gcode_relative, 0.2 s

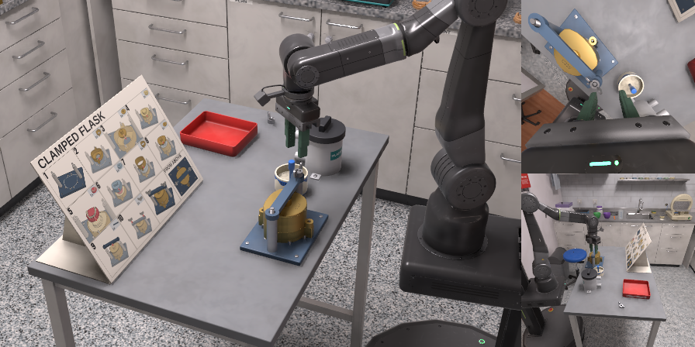R 432 80 170, 0 0 -100, 71 -71 0, 40. Camera 140 1516 1063, 21 -81 -55, -97 -25 -1

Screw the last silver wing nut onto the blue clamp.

G91 G1 X15.9 Y-40.4 Z8.0 A0.2 B0.0 C7.8 S40.0
